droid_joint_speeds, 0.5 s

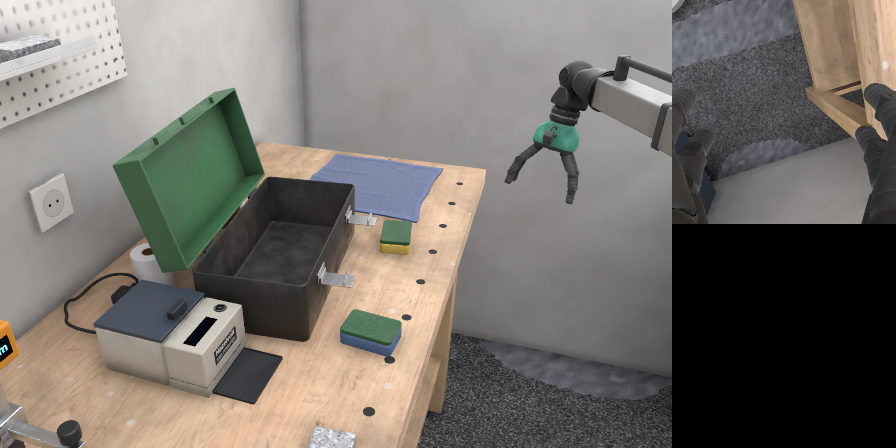R joints -32 126 172 13 -94 -43, 665 453 100, -18 15 -97, 26 96 10, 123, tips 18 -72 146, 18 67 148, -18 67 148, -18 -67 148. Torso joints 889. Camera -626 476 691, 82 30 -49, 34 -94 -1

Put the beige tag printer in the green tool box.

[-0.21, -0.064, -0.067, 0.25, 0.02, 0.50, 0.00, 0.000, 0.000, 0.000, 0.000, 0.000, 0.000, 0.000, 0.000, 0.000, 0.000, 0.000, 0.000, 0.000]
